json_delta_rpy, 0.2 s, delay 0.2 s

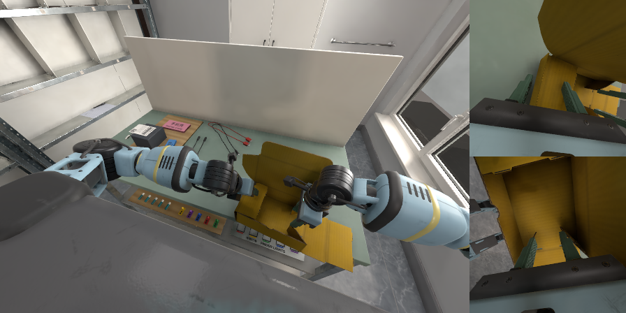R 390 -91 915, 2 16 -99, 100 -7 1, 46. L 424 87 929, 45 -29 -84, -8 -95 29, 58. Base. Camera 113 27 1426, 66 23 -71, 33 -94 0

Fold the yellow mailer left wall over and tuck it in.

{"right": {"grip": 0.42}, "left": {"position": {"x": 1.8, "y": -2.5, "z": -10.5}, "rotation": {"roll": 5.9, "pitch": -2.4, "yaw": 0.1}, "grip": 0.40}}
